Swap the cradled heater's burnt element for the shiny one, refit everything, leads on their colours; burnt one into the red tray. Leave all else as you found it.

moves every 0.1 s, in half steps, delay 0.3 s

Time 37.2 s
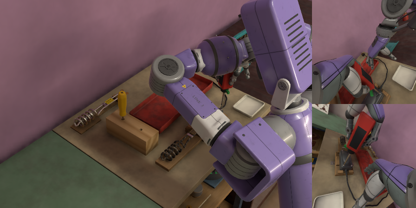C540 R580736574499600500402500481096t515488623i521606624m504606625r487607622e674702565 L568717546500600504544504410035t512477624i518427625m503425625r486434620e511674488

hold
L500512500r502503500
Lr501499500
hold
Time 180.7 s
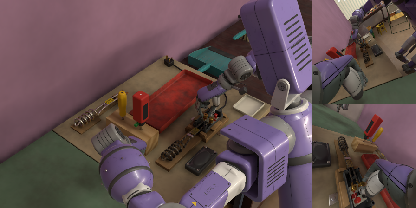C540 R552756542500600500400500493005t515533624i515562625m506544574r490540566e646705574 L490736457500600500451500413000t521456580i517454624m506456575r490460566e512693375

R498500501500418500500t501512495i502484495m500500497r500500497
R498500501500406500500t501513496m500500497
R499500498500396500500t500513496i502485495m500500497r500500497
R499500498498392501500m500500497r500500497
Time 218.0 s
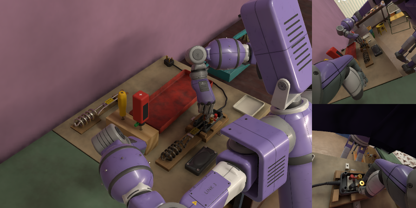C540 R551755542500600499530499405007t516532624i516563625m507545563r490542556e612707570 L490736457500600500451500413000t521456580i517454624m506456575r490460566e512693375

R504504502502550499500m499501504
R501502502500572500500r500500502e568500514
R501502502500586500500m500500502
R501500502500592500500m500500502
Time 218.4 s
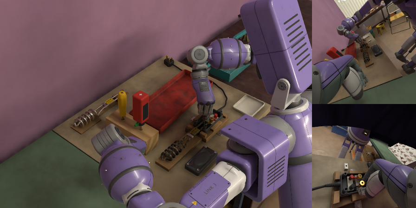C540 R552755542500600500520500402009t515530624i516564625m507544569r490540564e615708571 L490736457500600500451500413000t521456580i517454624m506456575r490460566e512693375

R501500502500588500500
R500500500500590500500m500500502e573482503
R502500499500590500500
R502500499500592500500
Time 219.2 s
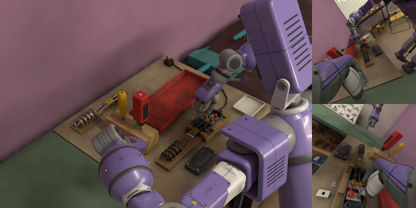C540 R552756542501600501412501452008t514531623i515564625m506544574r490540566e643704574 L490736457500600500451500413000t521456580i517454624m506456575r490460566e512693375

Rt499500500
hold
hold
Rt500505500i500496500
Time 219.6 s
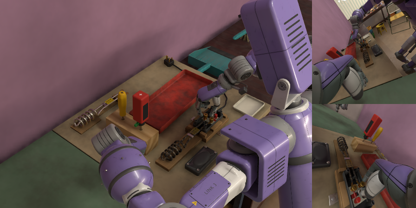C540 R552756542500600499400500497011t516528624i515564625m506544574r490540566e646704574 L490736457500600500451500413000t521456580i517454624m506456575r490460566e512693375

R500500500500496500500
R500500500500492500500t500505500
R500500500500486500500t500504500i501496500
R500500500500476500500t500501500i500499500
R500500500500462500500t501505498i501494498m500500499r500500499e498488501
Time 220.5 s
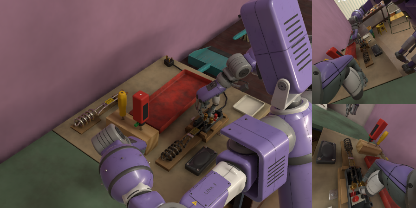C540 R552756542500600500403500477004t515534624i516561626m506544574r490540566e646703574 L490736457500600500451500413000t521456580i517454624m506456575r490460566e512693375

R501500497498394501500i503485494m500500497
R501500497499390503500m500500497r500500497e412508495
R502500499501392502500t503511497m500500497r500501497
R503500498500392500500i502486495m500500497
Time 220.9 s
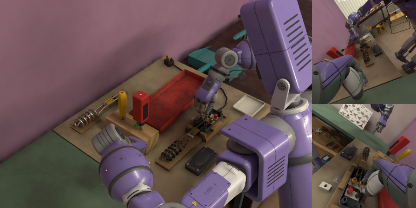C540 R552756543501600500435500424001t514536623i516560625m506544571r490540562e637705574 L490736457500600500451500413000t521456580i517454624m506456575r490460566e512693375

R504500499500416500500
R503500501502460499500t505512496m500500497r500501498
R504498502502490499500
hold
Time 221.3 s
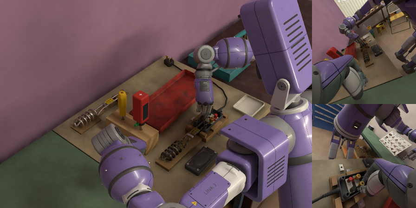C540 R552756542500600499511499401001t513536624i516559625m506544567r490541558e617707571 L490736457500600500451500413000t521456580i517454624m506456575r490460566e512693375

R504496502m500501498r500501499
R504494502
R504494502
R504496502
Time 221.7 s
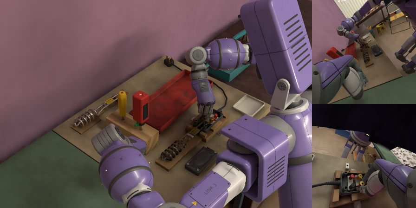C540 R552755542500600499529499404001t514535624i516559625m506544564r490542556e613707570 L490736457500600500451500413000t521456580i517454624m506456575r490460566e512693375

hold
hold
hold
R504502502
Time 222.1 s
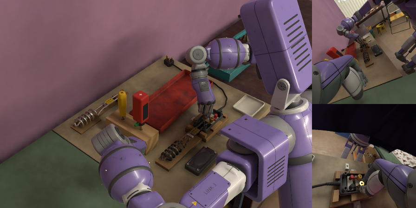C540 R552755542500600499529499404001t514536624i516559625m507546563r490543556e613707570 L490736457500600500451500413000t521456580i517454624m506456575r490460566e512693375

R503504501
R501506502e503494501
R502506503
R504506502
hold
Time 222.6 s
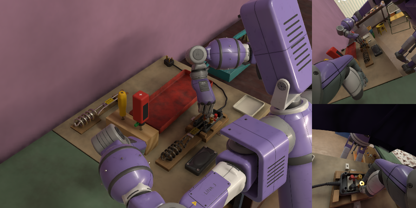C540 R552755542500600499529499404001t514536624i516559625m507546563r490543556e613707570 L490736457500600500451500413000t521456580i517454624m506456575r490460566e512693375

hold
R500500500500500500500
hold
hold
hold
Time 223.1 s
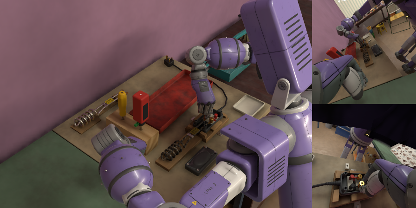C540 R552755542500600499529499404001t515536624i516559625m507546563r490543556e613706570 L490736457500600500451500413000t521456580i517454624m506456575r490460566e512693375

R500500500500500500500
hold
hold
Rt503513496i502489496
hold
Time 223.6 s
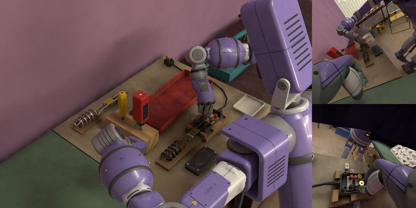C540 R551755542500600499530499405001t515535624i516558624m507545563r490543556e612706570 L490736457500600500451500413000t521456580i517454624m506456575r490460566e512693375

R500500500
hold
hold
hold
R504504502502518499500t502508498i501493498
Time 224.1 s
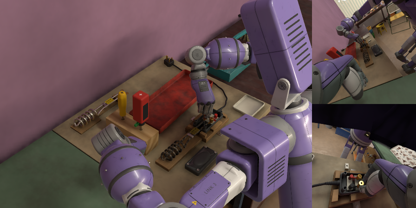C540 R551755542500600499530499404001t516536624i516558624m507545563r490543556e612706570 L490736457500600500451500413000t521456580i517454624m506456575r490460566e512693375

R505506504502538499500t500501500i500499500
R505506504502560499500t500499500i500501500
R505506504502580499500t501499500i500501500e576500515
R504504502500590500500t501498500i500501500
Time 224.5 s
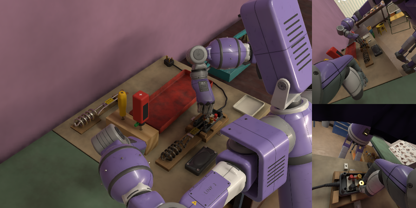C540 R551755542500600499521499402002t516535624i516559625m507545563r490543556e613706570 L490736457500600500451500413000t521456580i517454624m506456575r490460566e512693375

R503500501500592500500t501498500i500501500
R501500502500594500500i500500499e578484504
R500500500498590501500
R500498500499588503500
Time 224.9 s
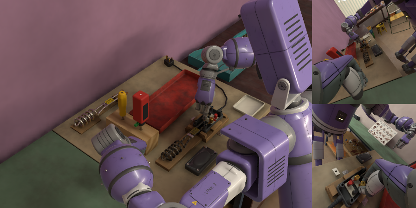C540 R552756542501600500464501407005t516533624i516562625m507545563r490543556e627707573 L490736457500600500451500413000t521456580i517454624m506456575r490460566e512693375

R502500499500588500500
R502500499500584500500e528496498
R500500500500582500500e513516498
R500498500498558501500
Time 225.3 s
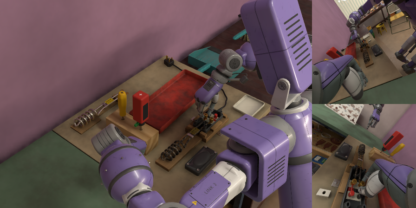C540 R552756543501600500413501450007t516532624i516563624m507545563r490543556e642703574 L490736457500600500451500413000t521456580i517454624m506456575r490460566e512693375

R498498501499524503500
hold
Rm500500501
Rt499501500i499502501m500498512r500497510
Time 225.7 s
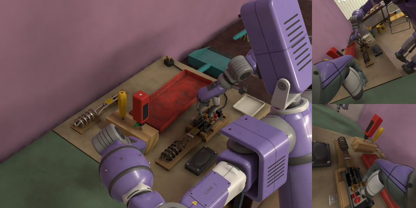C540 R552756542500600499400500497007t516532624i516562624m507545563r490543556e645705574 L490736457500600500451500413000t521456580i517454624m506456575r490460566e512693375

Rt499504500i500499501
R501500502500498500500
R500500500500492500500t499502500i500496500
R500500500500488500500t499499500i500495500
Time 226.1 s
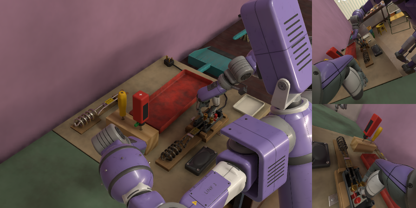C540 R552756542500600500400500497006t516532624i515563625m507543568r490541560e645705574 L490736457500600500451500413000t521456580i517454624m506456575r490460566e512693375

R500500500500478500500t500505499i500495499m500500499
R500500500500466500500t501510497i501492497m500500497r500500498
R500500500500446500500t501508498i501494498r500500497
R500500500500426500500t500507498i501492498m500500497
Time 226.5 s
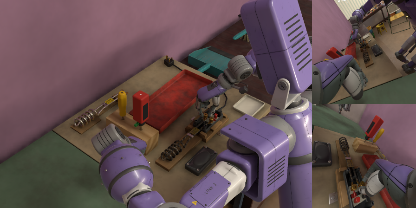C540 R552756542500600500401500490004t515533625i515561626m507543574r490540566e646705574 L490736457500600500451500413000t521456580i517454624m506456575r490460566e512693375

R499500498500412500500m500500497r500500497
R501500497500400500500t500507498i502489497m500500497r500500497
R501500497498394501500t500509498i502488496m500500497e425510501
R501500497498390501500t500507498i502489496m500500497r500500497
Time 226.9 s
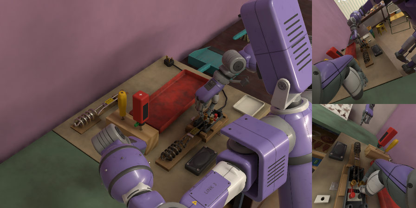C540 R552756543500600500415500448001t515536624i515562626m507544571r490540563e644704574 L490736457500600500451500413000t521456580i517454624m506456575r490460566e512693375

R501500497500390500500t501509498i502488496m500500497
R503502498500392500500t500510497i502487496m500500497r500501497
R502500499500408500500t499506498i501492498m500500497e415492483
R500500500500448500500t498508497i501491497m500501498r500501499
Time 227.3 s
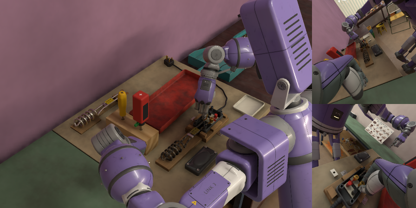C540 R552756542500600499476499403001t515536624i515561626m507544567r490540559e629707574 L490737457500600500451500413000t521456580i517454624m506456575r490460566e512693375

Rt498510497i502490497m500501498r500502499
R500498500503498501500t499512496i502489496
R500496500t498507498i501493498
R500494500
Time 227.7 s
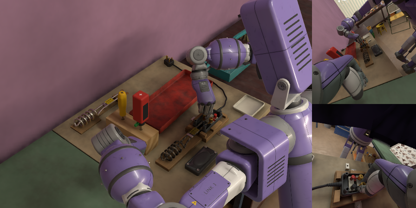C540 R552756542500600499528499404002t516535624i516560625m507544564r490541557e613707570 L490736457500600500451500413000t521456580i517454624m506456575r490460566e512693375

R500492500t499509497i501492497
Rt499511497i501490497
Rt500512496i502488496
Rt500514496i502487496
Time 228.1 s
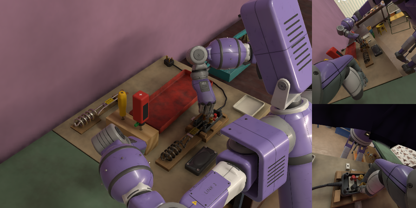C540 R552755542500600500529500404002t515535624i516560625m507545563r490543556e613707570 L490736457500600500451500413000t521456580i517454624m506456575r490460566e512693375

Rt500515495i503485495
Rr500501499
hold
Ri502485494
R497502499
R499506498
R500506500
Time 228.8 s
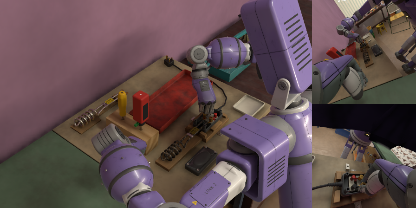C540 R552755542500600500528500404001t516536624i517559625m507545563r490543556e613706570 L490736457500600500451500413000t521456580i517454624m506456575r490460566e512693375

R498504501
hold
hold
R497502499500516500500t499509497i501492497
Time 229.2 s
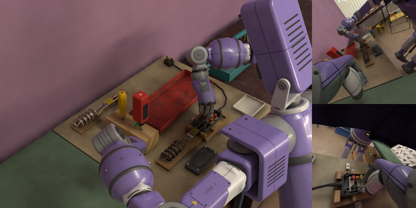C540 R552755542500600500528500404001t516536624i517559625m507545563r490544555e613707570 L490736457500600500451500413000t521456580i517454624m506456575r490460566e512693375

R497500499500534500500t500502500i500499500
R498500501500560500500t500499500i500501500
R498502501500580500500t501498500i500501500e572500513
R501502502500588500500t500498500i500501500
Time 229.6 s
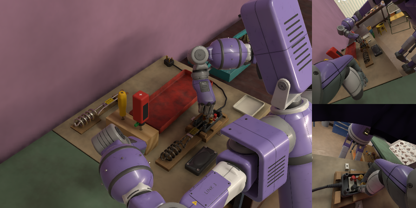C540 R552756542500600500521500402001t516536624i517559625m507545563r490544555e614707571 L490736457500600500451500413000t521456580i517454624m506456575r490460566e512693375

R501500502500592500500t500497500i500501500
R501500502500592500500t500497500i500502499e578490504
R501500502500592500500
R501502502500590500500t500498500
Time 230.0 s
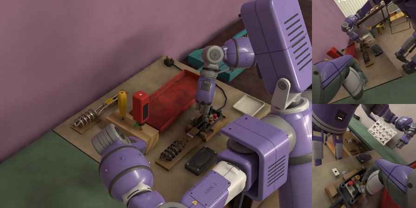C540 R552756542500600500464501407005t516534625i517563626m507545563r490544555e628707573 L490736457500600500451500413000t521456580i517454624m506456575r490460566e513692375

R503502501498586501500t500498500
R503500501500584500500t500497500i500499500m500500501r500499501
R502500499500584500500i499499501m500499504r500498504e511510498
R500500500500560500500m500499505r500499505
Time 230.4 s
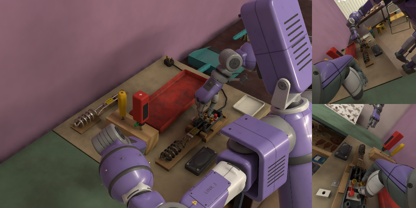C540 R552756543501600501413501450008t516532624i517565625m507545563r490544555e642705574 L490736457500600500451500413000t521456580i517454624m506456575r490460566e512693375

R498500501498526501500m500499505r500499504
Rm500500502
Rt499500500m500500502r500499502
Rt499502500i500498500m499500506r500499506
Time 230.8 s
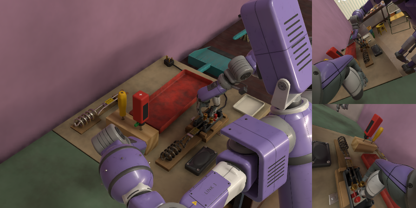C540 R552756542500600500400500497010t516529624i516564626m507544567r490542559e646705574 L490736457500600500451500413000t521456580i517454624m506456575r490460566e512693375

R500500500500498500500t499505500i500494500r500499505
R500500500500496500500
R500500500500492500500t500505500i500499500m500500501
R500500500500488500500t500505500i500500499
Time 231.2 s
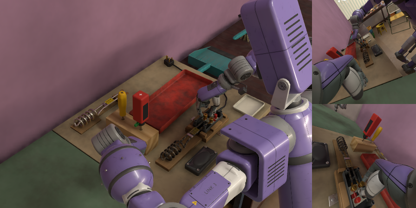C540 R552756542500600500400500497008t515530624i516563626m506543572r490541564e645706574 L490736457500600500451500413000t521456580i517454624m506456575r490460566e512693375

R502502499500478500500t500505499i501492498m500500499
R500502500500466500500t501510497i502485496m500500497r500500498
R500500500500444500500t502514494i504479493r500500497
R500500500500424500500m500500497
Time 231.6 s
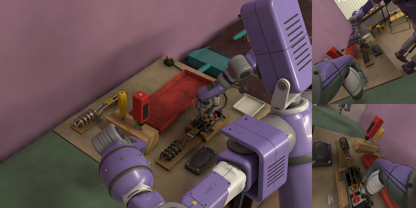C540 R552756542500600500401500490003t515534625i515562626m506544574r490540566e646705574 L490736457500600500451500413000t521456580i517454624m506456575r490460566e512693375

R502500499500412500500t501513495i503481493m500500497r500500497
R502500499500400500500m500500497r500500497
R502500499500392500500t499511496i501483494m500500497
R500500500498388501500t498513495i503482493m500500497r500500497e412510495
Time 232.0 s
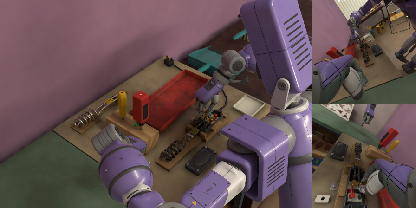C540 R552756542500600500416500446001t516536624i518560626m506544571r490540563e644705574 L490736457500600500451500413000t521456580i517454624m506456575r490460566e512693375

R502500499498392501500t496510496i503483494m500500497
R498498501501392502500t496512496i503483494m500500497r500501497e399494484
R497500502503414501500t496513496i503483494m500500497
R496500501502456499500t497513496m500500497r500501498
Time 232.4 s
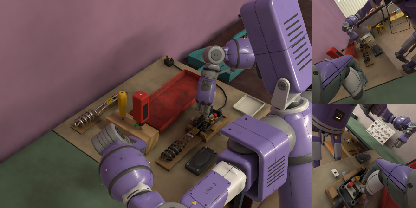C540 R552756542500600499479499402001t518536624i516559626m506544567r490541559e629709573 L490736457500600500451500413000t521456580i517454624m506456575r490460566e512693375

Rm500501498r500501499
R497498502
R497494502
R496492501
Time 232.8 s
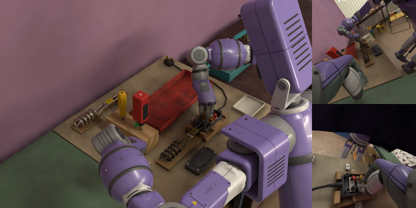C540 R553756542501600499528499404000t519536624i516557625m506544564r490542557e614708570 L490736457500600500451500413000t521456580i517454624m506456575r490460566e512693375

R497492499t495512496i503484494m500500499r500501499
hold
hold
Rt496513495i501489495
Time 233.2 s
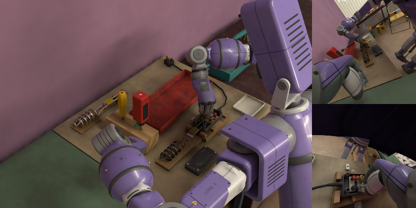C540 R552755542501600499528499404000t519536624i516557625m506545563r490542556e613708570 L490736457500600500451500413000t521456580i517454624m506456575r490460566e512693375

R494500499501500502500t497514495i501490496
hold
hold
R493504497
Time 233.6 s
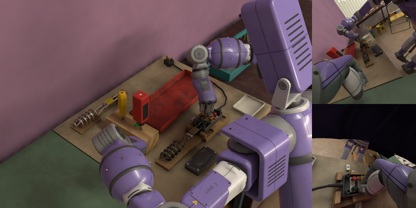C540 R553754542501600499529499404000t516538624i517552624m506545562r490543555e613708570 L491736457500600500451500413000t521456580i517454624m506456575r490460566e512693375

R493506497
R493508497
R493508497
hold
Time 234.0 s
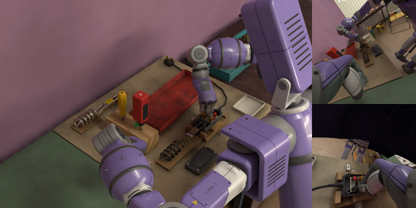C540 R553755542501600499529499404000t516538624i517552624m506545562r490543555e614708570 L491736457500600500451500413000t521456580i517454624m506456575r490460566e512693375

hold
R497500499500500500500
hold
Rt501512496i502490496
